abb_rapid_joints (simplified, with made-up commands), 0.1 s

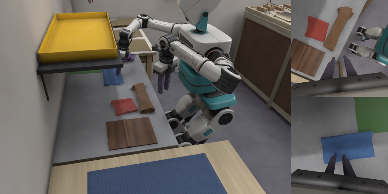R joints 99 37 -95 99 -94 84 -101, 526 -161 44, 22 -1 -97, -29 -95 -6, 24. L joints 118 64 -92 122 116 -99 5, 343 245 142, 0 -9 -100, -83 -55 5, 35. Torso joints 210. Base. Camera 657 1172 756, -19 -80 -56, -97 22 1
T_ROB_R: MoveAbsJ [99.0,37.2,-94.5,98.7,-94.3,84.0,-100.7], v10, fine, tool0;
T_ROB_R: g_MoveTo 23.6;
T_ROB_L: MoveAbsJ [117.8,64.2,-91.8,122.4,115.7,-98.5,4.8], v10, fine, tool0;
T_ROB_L: g_MoveTo 34.8;
Set_torso [210.4];
Set_base [0.0,0.0,0.0];

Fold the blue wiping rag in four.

T_ROB_R: MoveAbsJ [99.0,41.0,-94.9,101.0,-95.6,83.0,-109.7], v200, fine, tool0;
T_ROB_R: g_MoveTo 27.6;
T_ROB_L: MoveAbsJ [117.8,64.2,-91.8,122.4,115.7,-98.5,4.9], v10, fine, tool0;
